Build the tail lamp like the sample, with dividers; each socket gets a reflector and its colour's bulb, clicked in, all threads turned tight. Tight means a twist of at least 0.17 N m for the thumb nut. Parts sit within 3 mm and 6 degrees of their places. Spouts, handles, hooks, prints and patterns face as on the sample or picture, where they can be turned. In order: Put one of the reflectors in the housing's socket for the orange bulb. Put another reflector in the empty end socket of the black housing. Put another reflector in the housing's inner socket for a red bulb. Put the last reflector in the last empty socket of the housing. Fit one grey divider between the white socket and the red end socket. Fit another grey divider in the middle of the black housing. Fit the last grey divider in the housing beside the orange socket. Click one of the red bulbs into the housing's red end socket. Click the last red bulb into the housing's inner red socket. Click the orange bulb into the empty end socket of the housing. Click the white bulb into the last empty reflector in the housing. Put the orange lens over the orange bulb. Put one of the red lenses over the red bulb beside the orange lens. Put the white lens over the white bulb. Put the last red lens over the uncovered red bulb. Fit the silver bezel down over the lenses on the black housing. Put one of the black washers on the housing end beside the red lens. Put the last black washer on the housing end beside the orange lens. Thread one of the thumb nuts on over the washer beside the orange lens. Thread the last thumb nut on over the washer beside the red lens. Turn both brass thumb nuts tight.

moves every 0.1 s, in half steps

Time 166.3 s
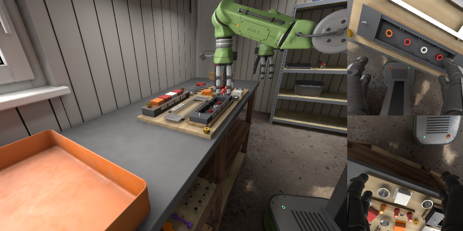C524 R615544467500600500483500401126t518426647i518574647m482574647r482426647e669508418 L545544410500600500518500598126t518574647i518426647m482426647r482574647e603501362

R501498497 L501498497
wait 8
L503498496
R499500498501502502500t500506500i500494500m500494500r500506500 L498500487
R496500500t500512500i500489500m500489500r500511500 L493500472500498500500
R494500501501502502500t500511500i500489500m500489500r500511500 L482502449500496500500
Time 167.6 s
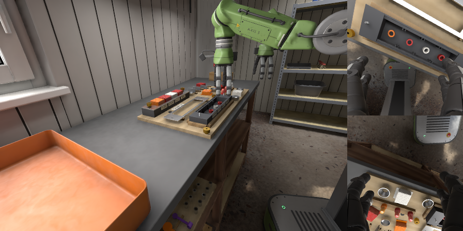C524 R614545467499600500482500402119t518432647i518568647m482568647r482432647e668509418 L545544407500600500517500599126t518574647i518426647m482426647r482574647e603502361

R495500498501502502500t500509499i500489499m500489499r500511499e498496501 L473504426500496500500e496508482
R495498498501502502500t500506500i500489500m500489500r500511500e500494500 L467506409500496500500e492516457
R493500499501504502500t500505500i500489500m500489500r500511500e496500502 L463506398500494500500
R488502499500506504500t500506500i500488500m500488500r500512500e495506504 L463506396500492500500
